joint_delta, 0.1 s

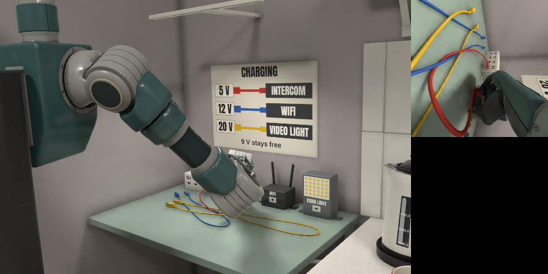R joints 29 32 -31 76 54 -36 -71, 679 -196 23, 62 -22 -75, 39 92 5, 1, tips 19 35 106, 19 57 109, 6 45 63, -10 43 56, -22 42 51. Torso joints 852. Base. Camera -595 -589 455, 92 36 -17, 35 -93 -5

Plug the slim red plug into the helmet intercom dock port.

R505501501492506502493499t500517490i504481487m500499501r500500500l501499501 B500500500
